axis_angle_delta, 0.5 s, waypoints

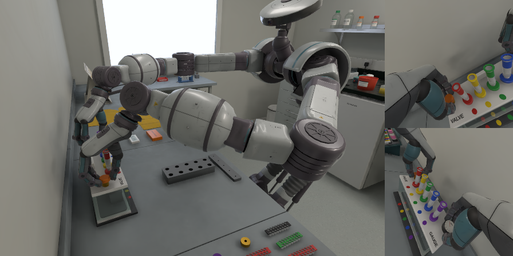R 943 194 148, 0 1 -100, 64 77 1, 32, tips 21 32 153, 34 84 155, 9 84 154. L 864 434 147, 1 1 -100, -94 -35 -1, 21, tips 22 -37 153, 34 -77 155, 9 -78 154. Base. Camera 704 1020 544, -15 -90 -40, -99 16 1

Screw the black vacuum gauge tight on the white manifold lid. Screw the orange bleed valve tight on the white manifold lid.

right position: -0.1 0.1 -0.1; rotation: -0.02 0.00 -1.00 40.0; gripper: 1.7; thumb: 0.1 1.3 -0.3; index: -0.1 -0.8 -0.2; middle: 0.0 -0.6 -0.2
left position: 0.0 0.1 -0.1; rotation: -0.01 0.00 -1.00 40.1; gripper: 0.6; thumb: 0.1 -1.3 -0.3; index: -0.1 0.8 -0.2; middle: 0.0 0.5 -0.2
base: 0.0 0.0 0.0
